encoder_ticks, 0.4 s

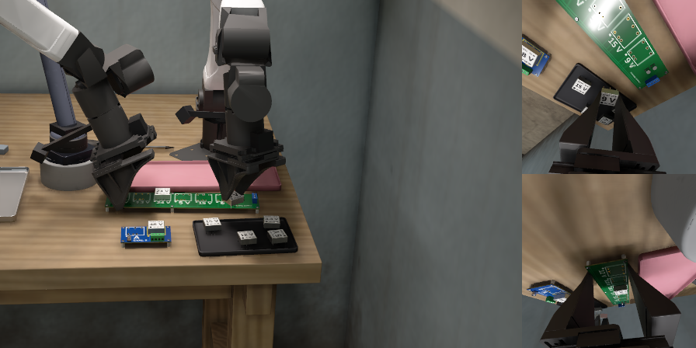R joints 80 2 128 28 103 30, 133 0 15, 29 31 -91, -73 68 0, 54. L joints 39 12 105 55 94 31, 298 93 54, 14 -2 -99, 13 99 0, 24. Camera 1153 -797 636, -61 68 -41, 73 68 5
2953,2066,3510,2371,3222,2392,54,2493,2190,3245,2675,3121,2403,24

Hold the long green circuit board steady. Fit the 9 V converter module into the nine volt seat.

2953,2066,3510,2371,3222,2392,44,2521,2048,3409,2620,3086,2128,14
